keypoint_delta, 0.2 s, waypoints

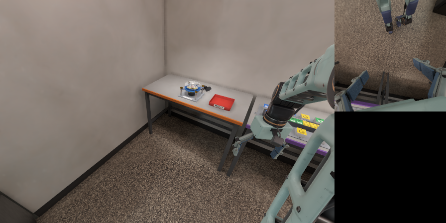R 354 476 354, 0 100 0, -99 0 11, 138. Base. Camera 1574, 0 58 81, 100 0 0

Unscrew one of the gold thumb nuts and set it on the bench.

R499500500501499501501500501 B531519490
